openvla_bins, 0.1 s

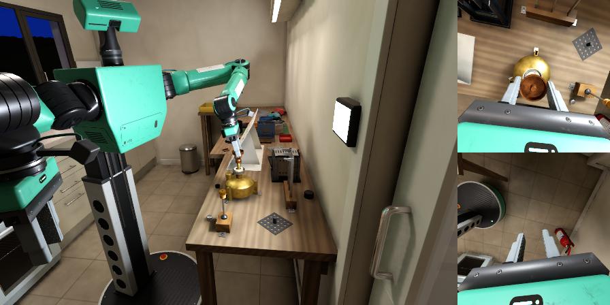R -271 138 350, 5 93 35, 28 33 -90, 34. L 43 -4 1006, 29 90 32, -13 36 -92, 49. Base. Camera 566, -5 -93 -36

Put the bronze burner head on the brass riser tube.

128 128 128 128 128 128 79 128 128 128 128 136 131 91 128 128 128
